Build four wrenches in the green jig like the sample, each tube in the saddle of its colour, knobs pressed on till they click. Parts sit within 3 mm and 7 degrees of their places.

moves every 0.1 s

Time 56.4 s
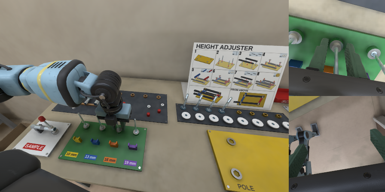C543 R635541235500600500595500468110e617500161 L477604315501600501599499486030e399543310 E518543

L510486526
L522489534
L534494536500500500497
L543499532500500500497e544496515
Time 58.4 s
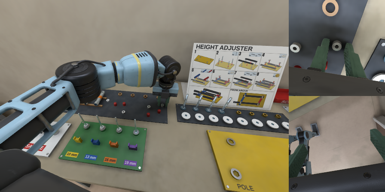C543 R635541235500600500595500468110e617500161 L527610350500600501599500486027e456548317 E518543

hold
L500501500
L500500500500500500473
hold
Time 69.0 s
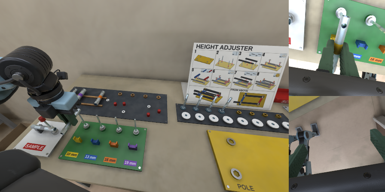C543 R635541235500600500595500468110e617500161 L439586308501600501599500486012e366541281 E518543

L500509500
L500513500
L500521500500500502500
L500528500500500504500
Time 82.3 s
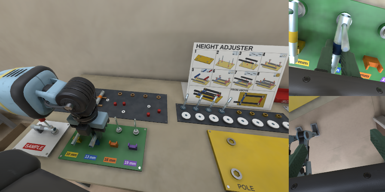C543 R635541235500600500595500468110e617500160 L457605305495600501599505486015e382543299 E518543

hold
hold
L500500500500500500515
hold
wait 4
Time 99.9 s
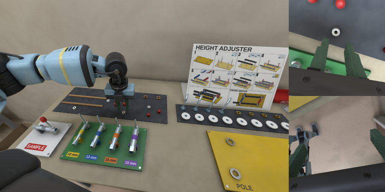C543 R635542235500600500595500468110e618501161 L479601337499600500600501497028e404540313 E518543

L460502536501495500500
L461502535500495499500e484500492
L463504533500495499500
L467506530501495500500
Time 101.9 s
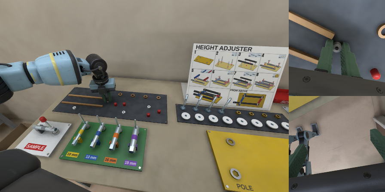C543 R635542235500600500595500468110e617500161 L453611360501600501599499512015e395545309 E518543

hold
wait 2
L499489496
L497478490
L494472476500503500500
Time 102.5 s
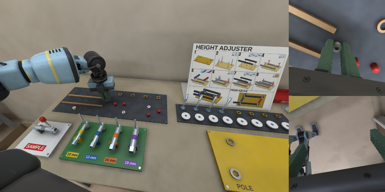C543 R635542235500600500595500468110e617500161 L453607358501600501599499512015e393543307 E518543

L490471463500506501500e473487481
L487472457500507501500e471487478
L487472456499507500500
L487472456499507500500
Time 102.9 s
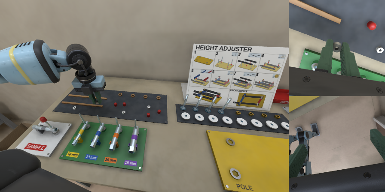C543 R635542235500600500595500468110e618501161 L447594341501600502600499502015e381539298 E518543

L488472456499506500500
L488476458499506500500
L489482462499507501500
L492493473499507501500
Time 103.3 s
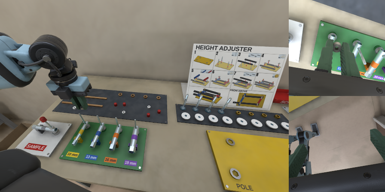C543 R635542235500600500595500468110e618501161 L442584323501600502600499492015e372538289 E518543

L496503484499507500500
L499505493
hold
L500500500
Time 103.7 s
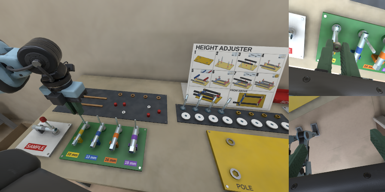C543 R635542235500600500595500468110e618501161 L441584319501600501599499486015e370539286 E518543

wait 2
L500501500
L500503500
L500505500
L500507500
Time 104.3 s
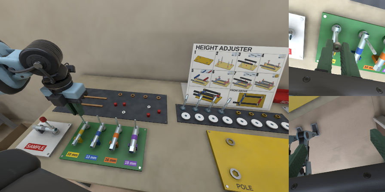C543 R635542235500600500595500468110e618501161 L441586319501600501599499486015e370539286 E518543

L499516500
L499526500
L500530500
L500529500e499504500
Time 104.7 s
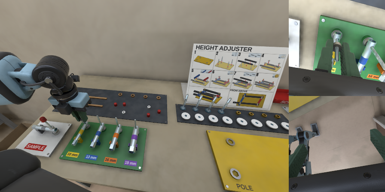C543 R635542235500600500595500468110e618501161 L441597318501600500599499486015e370542286 E518543

L500520500
L500510500
L500504500
L500501500
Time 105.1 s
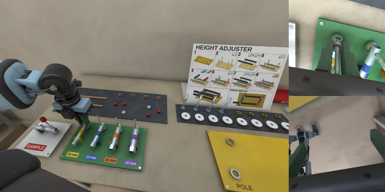C543 R635542235500600500595500468110e618501161 L441602319501600501599499486015e370543286 E518543

hold
hold
L500500500500500500516
hold
hold
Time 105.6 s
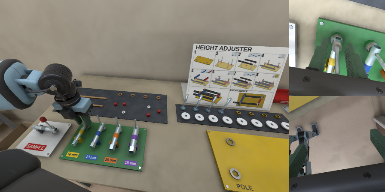C543 R635542235500600500595500468110e618501161 L441602318501600501599499486031e370543286 E518543

hold
L501496506
L502488516
L499481525
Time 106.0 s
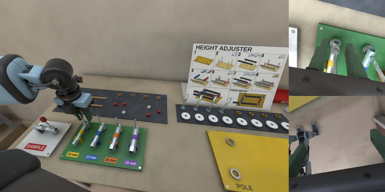C543 R635542235500600500595500468110e618501161 L441598323501600501599499486031e371542287 E518543

L492477531
L479481531500500500497
L464490531
L456500529
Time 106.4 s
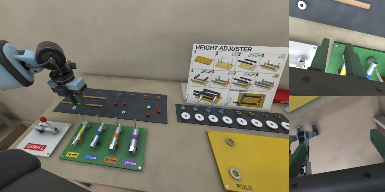C543 R635542235500600500595500468110e617501161 L429592337501600500599499486028e371541287 E518543

L454506529
L461516525
L472529518e497504497
L482533511e499503499
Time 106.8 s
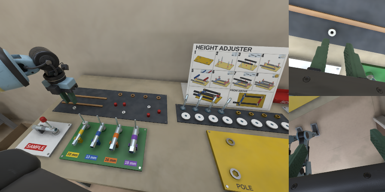C543 R635542235500600500595500468110e618501161 L414601347501600500599500486028e368543284 E518543

L491526506
L496515502
L499506500
L500501500
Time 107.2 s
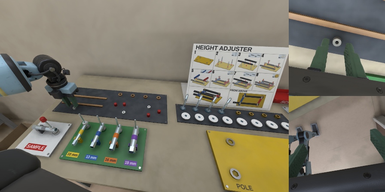C543 R635542235500600500595500468110e618501161 L413606348500600501599500486028e368544284 E518543

hold
hold
L500506500
L500512500
L500512500
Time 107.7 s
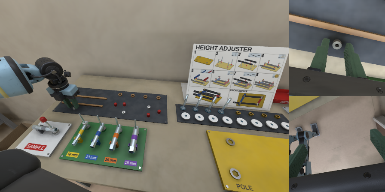C543 R635542235500600500595500468110e618501161 L413610348500600501599500486028e368544284 E518543

L500508500
L500504500
hold
hold
L501500500500500500473
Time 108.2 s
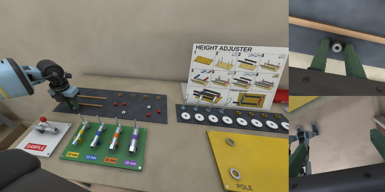C543 R635542235500600500595500468110e618501161 L413611348500600501599500486028e369545285 E518543

hold
L500500500
hold
hold
hold
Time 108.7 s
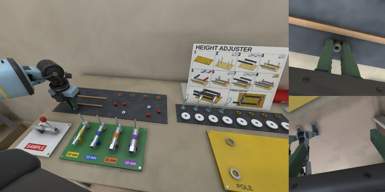C543 R635542235500600500595500468110e618501161 L413611348500600501599500486015e369545285 E518543

L505490496
L512479492
L522472485
L531470479
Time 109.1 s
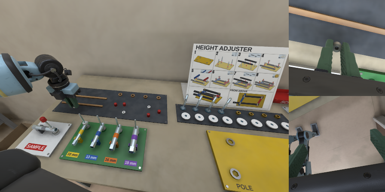C543 R635542235500600500595500468110e618501161 L417605346500600501599500486015e368544284 E518543

L535470476
L536471475
Re500500500 L537473475e509488511
L538474474
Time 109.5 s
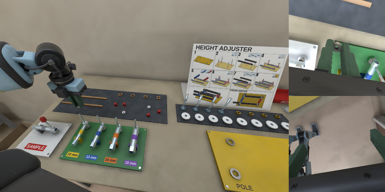C543 R635542235500600500595500468110e618501161 L434591333500600501599500486015e371540287 E518543

L539477473
L540482473
L539489474
L535496476
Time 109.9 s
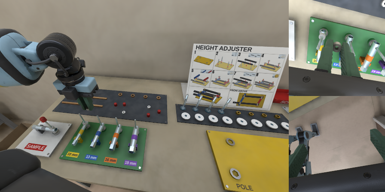C543 R635542235500600500595500468110e618500161 L451583321500600501599500486015e378536295 E518543

L525503483e515495513
L513507492e509497507
L505506497
hold
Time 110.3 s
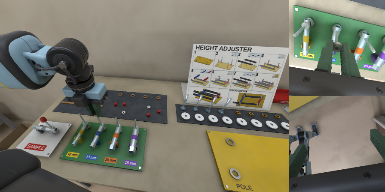C543 R635542235500600500595500468110e618501161 L459585316501600501599499486015e383535299 E518543

hold
hold
L500501500
L500502500
L500504500
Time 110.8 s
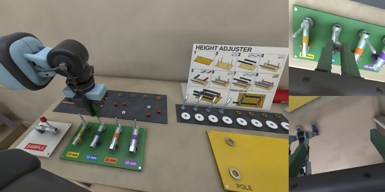C543 R635542235500600500595500468110e618501161 L459585316501600501599499486015e382535299 E518543

L500507500
L500516500
L499525500
L499528500
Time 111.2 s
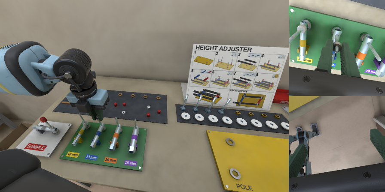C543 R635542235500600500595500468110e618501161 L459592316501600500599499486015e382538299 E518543

L500527500
L500519500
L500510500
L500504500
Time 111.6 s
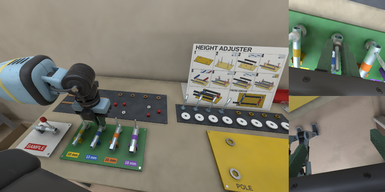C543 R635542235500600500595500468110e618501161 L459601316501600500599499486015e382541299 E518543

hold
hold
L500500500500500501515
hold
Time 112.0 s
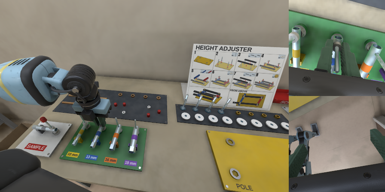C543 R635542235500600500595500468110e618501161 L459601316501600501599500486022e382541300 E518543

L500500501500500500500
hold
L500499501
L501494506
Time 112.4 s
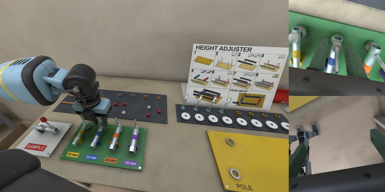C543 R635542235500600500595500468110e618501161 L459601316501600500599500486030e382541300 E518543

L503489514e505492504
L509491526e513492510
L517497535e523496517
L525507534e530501521
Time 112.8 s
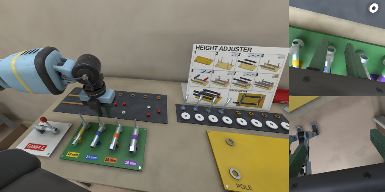C543 R635542235500600500595500468110e618501161 L463598327500600500599500486030e388539304 E518543

L530515529e532505521
L528517524e531505518
L525515519
L517512513
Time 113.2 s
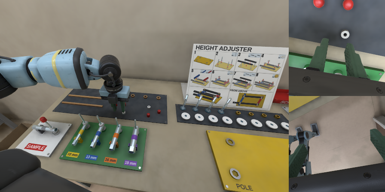C543 R635542235500600500595500468110e618501161 L475604338500600500599500486030e402541312 E518543

L509510507
L504505503
hold
hold
